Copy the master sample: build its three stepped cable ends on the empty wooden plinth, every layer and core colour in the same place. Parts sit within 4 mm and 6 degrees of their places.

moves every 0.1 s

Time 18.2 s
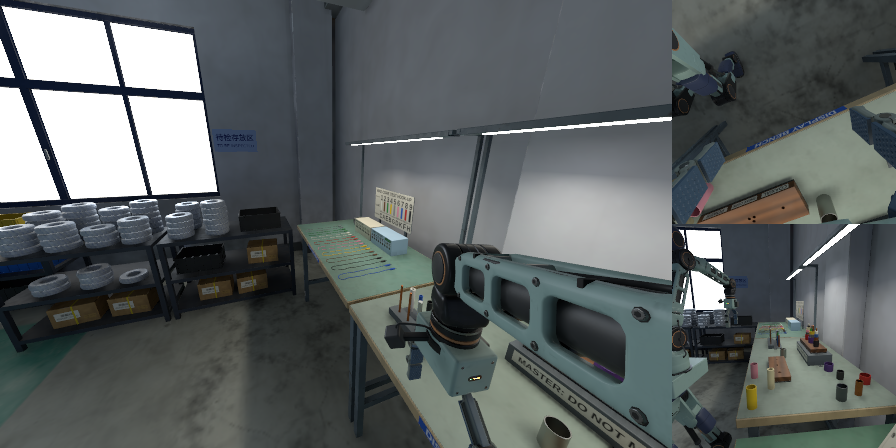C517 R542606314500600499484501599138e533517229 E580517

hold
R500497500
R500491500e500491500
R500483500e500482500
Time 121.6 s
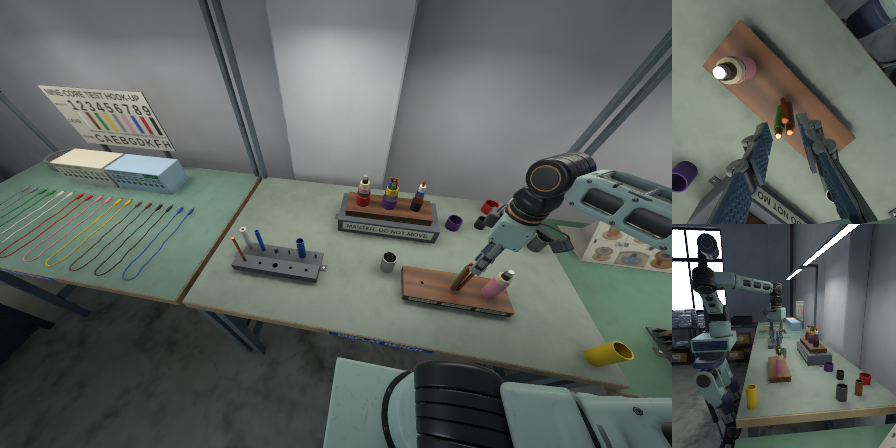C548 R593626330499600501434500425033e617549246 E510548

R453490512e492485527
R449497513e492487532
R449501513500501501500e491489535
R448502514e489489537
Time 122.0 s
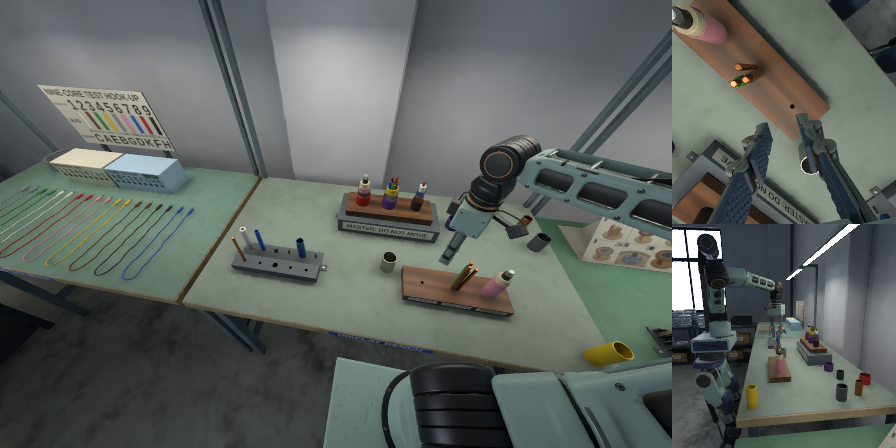C548 R572623335499600500434500425033e614542259 E510548

R448502513e486489539
R448503513e483490540
R448503514e481492541
R448502514500501501500e478493541
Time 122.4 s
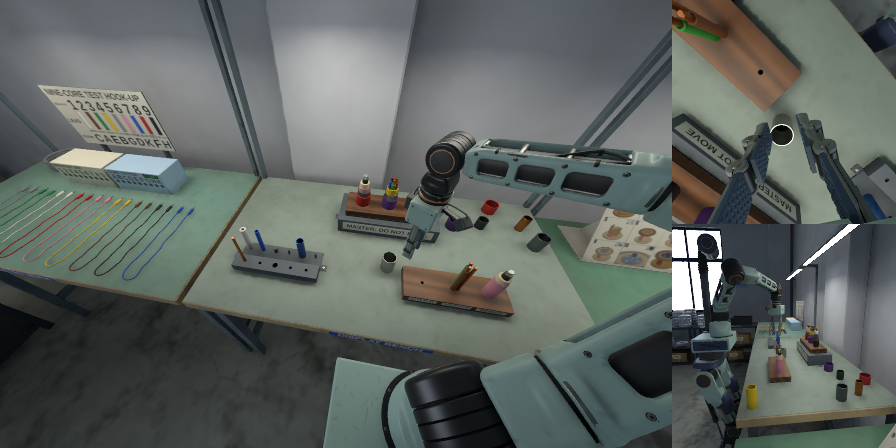C548 R550624342499600499433499425033e606537277 E510548

R448502513e475493540
R448502513e473495539
R448502513e471497538
R449502514e469498537
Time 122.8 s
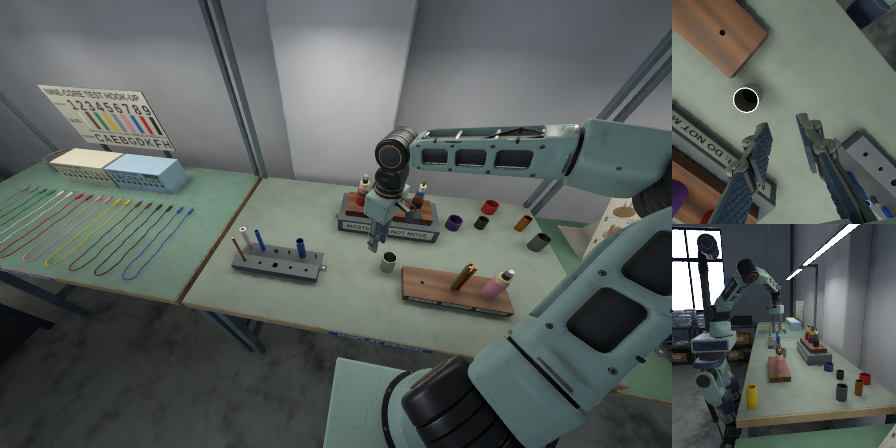C548 R527625348499600499433499426033e594535295 E510548

R449502514e467500535
R449502513501501500500e465502533
R449502513e463504532
R449502513e463505529
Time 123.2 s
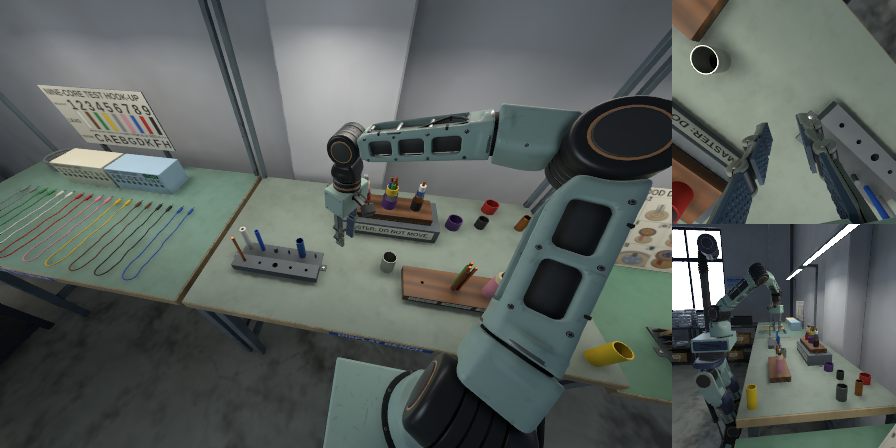C548 R504626354500600499432499427033e577535311 E510548

R449502513e461507527
R449502513e460509525
R448503514e459511523
R448503514501501501500e457511520
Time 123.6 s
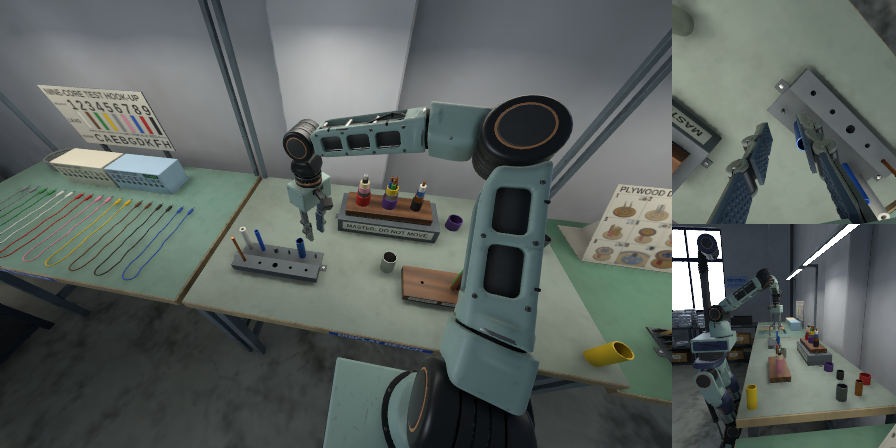C548 R482628360501600498432499427033e559539323 E510548

R448502514e456513518
R448502513e455515515
R449503514e454516512
R449502514501500501500e452517509
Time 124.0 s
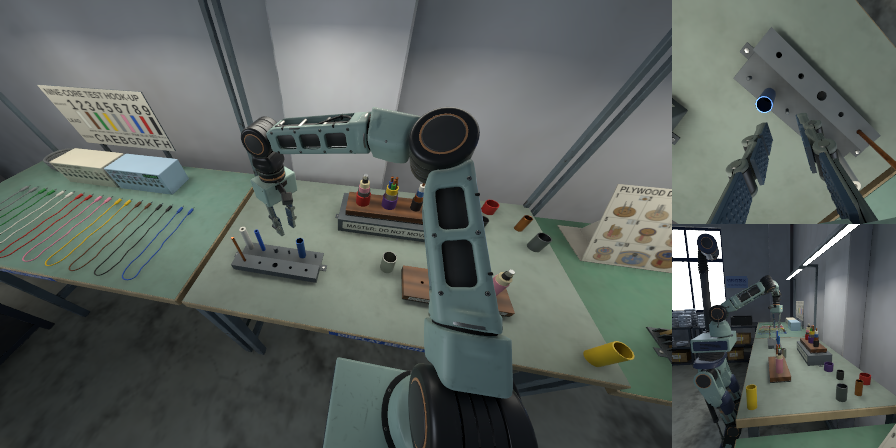C548 R459629366501600498431499427033e538546330 E510548

R450502513e452518506
R452502513501501501500e451519502
R459502511e457517499
R469502509
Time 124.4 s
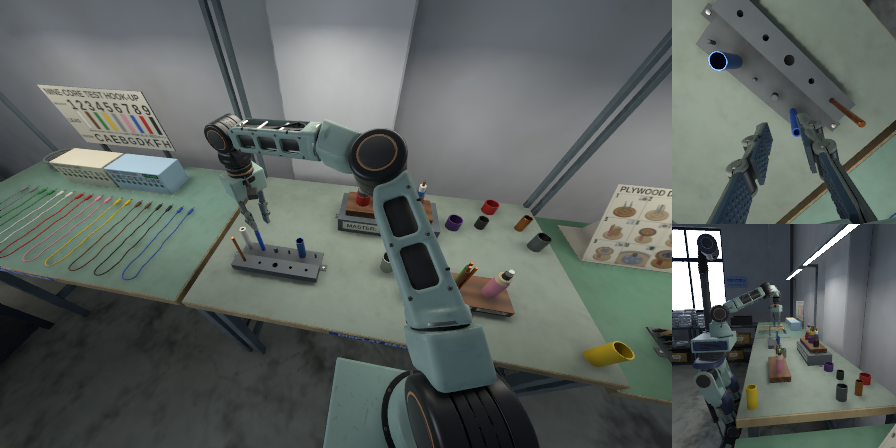C548 R439630371500600498431499428033e516555332 E510548

R485500505
R496500502
hold
hold
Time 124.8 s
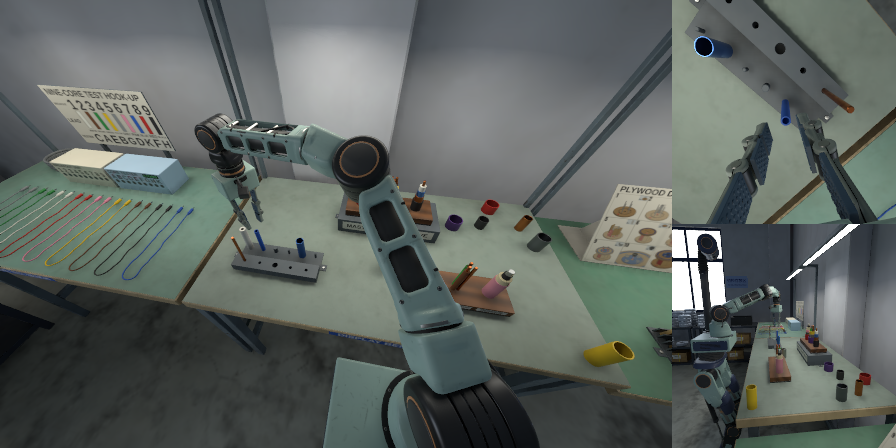C548 R435630373500600499431499428033e512556331 E510548

R499510500
R500521500
R500527501
R500527501
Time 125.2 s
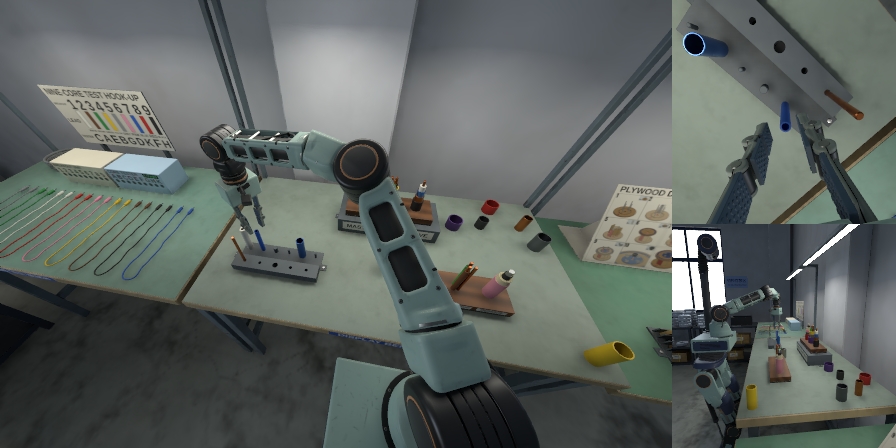C548 R435638373500600499431499428033e512559332 E510548

R500523500
R500518500e502510504
R501514500
R500511500
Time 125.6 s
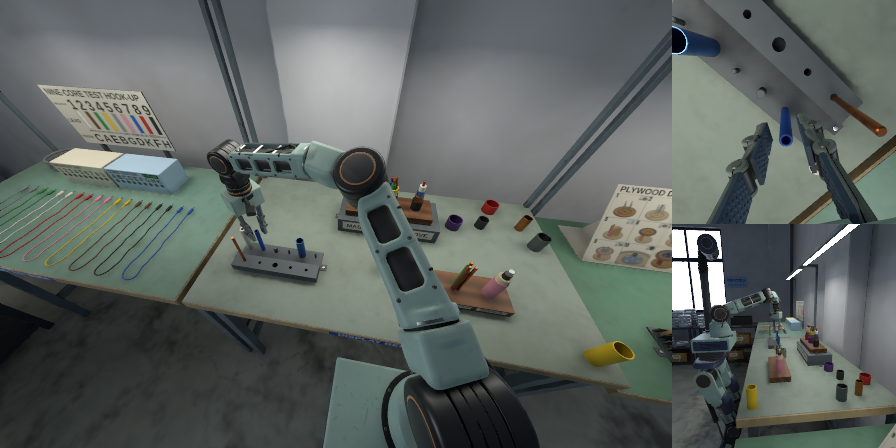C548 R435646372500600499431499428033e512563334 E510548

R500505500
hold
hold
hold
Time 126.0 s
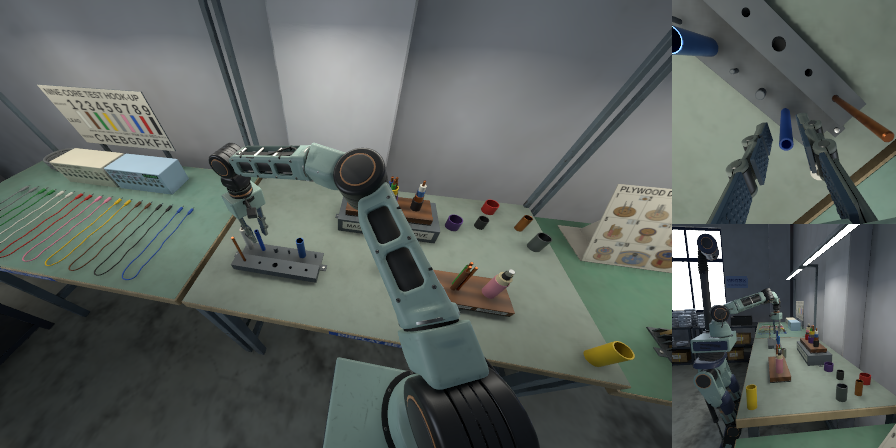C548 R435648373500600499431499428033e513563334 E510548

R500500500500500500475
hold
hold
hold
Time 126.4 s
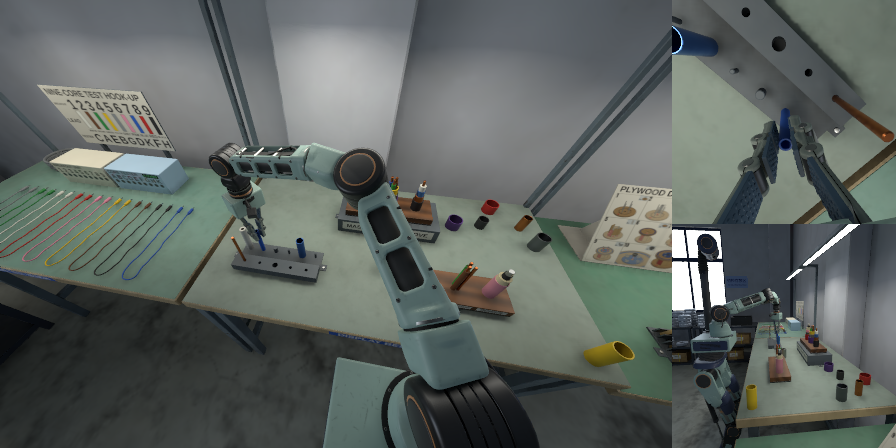C548 R435648373500600499431499428015e513563334 E510548

hold
hold
R500498500
R500486500
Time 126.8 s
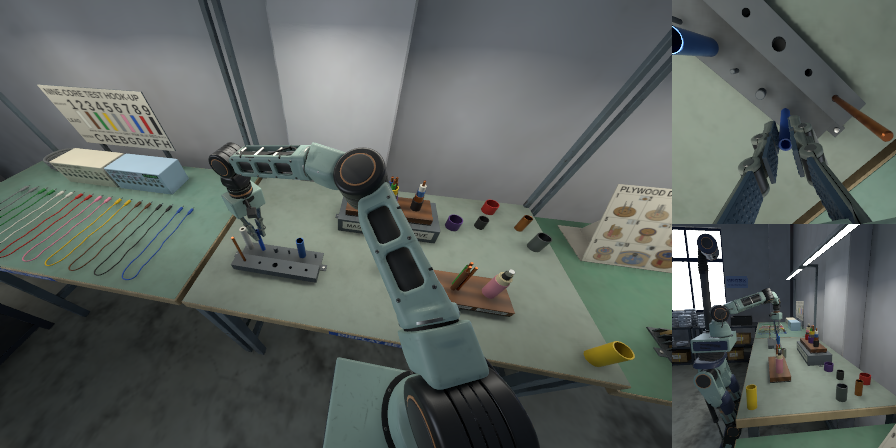C548 R435647372500600499431499428014e513563334 E510548

R503472500
R515463496
R529462492e532473498
R540465490e543472497
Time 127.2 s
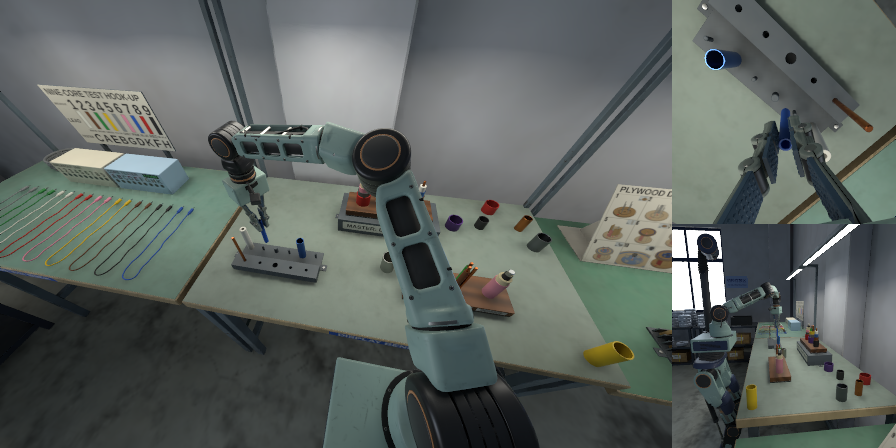C548 R443631370499600500431500428014e520554332 E510548

R545470489e546473494
R547474487e546474490
R548476487499499499500e545476487
R551482487e546479485
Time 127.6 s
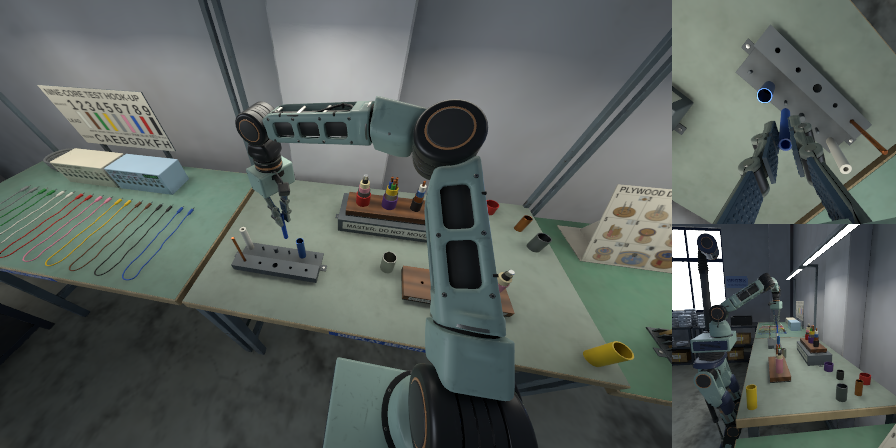C548 R464620365499600501431500427014e541542328 E510548

R553488486e548482482
R554492486e547485480
R554493486498499500500e546487477
R554493486e545489474
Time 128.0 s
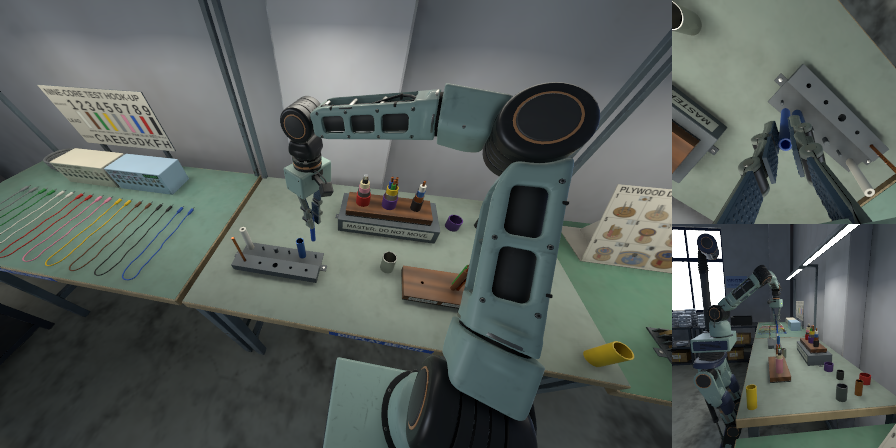C548 R487616359498600500432499427014e562534318 E510548

R553494486499499499500e542491473
R553494486e541493471
R553493486e540495468
R554493486e539498466
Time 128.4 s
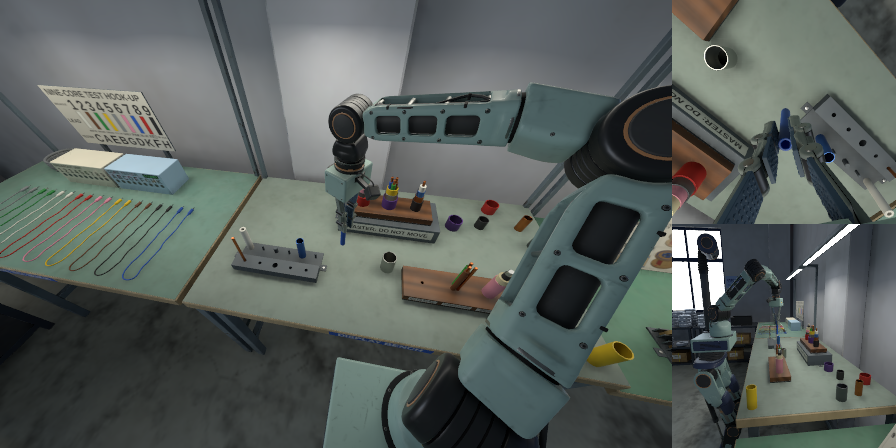C548 R510613352498600500432499426014e580531304 E510548

R555494486e537501464
R553494486499499500500e535503464
R553493486e533505463
R554493486e531507462
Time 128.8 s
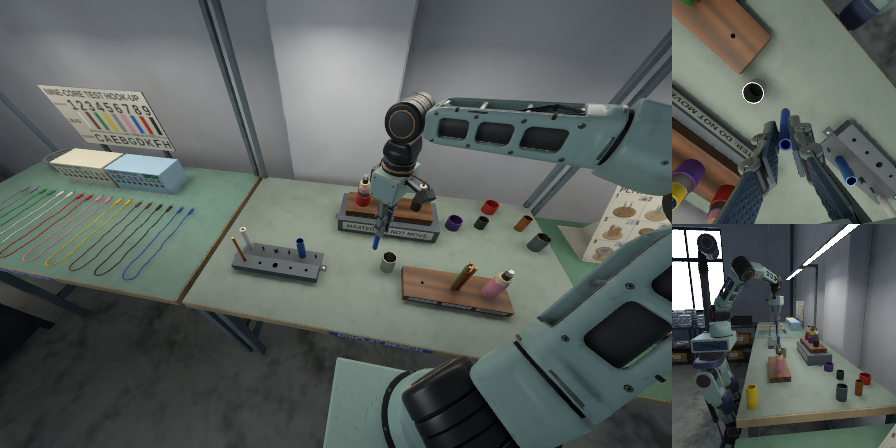C548 R534610346498600501433499426014e597532287 E510548

R554494486499500499500e527509463
R553494487e525511463
R554493487499499499500e522512463
R554493486e519512463
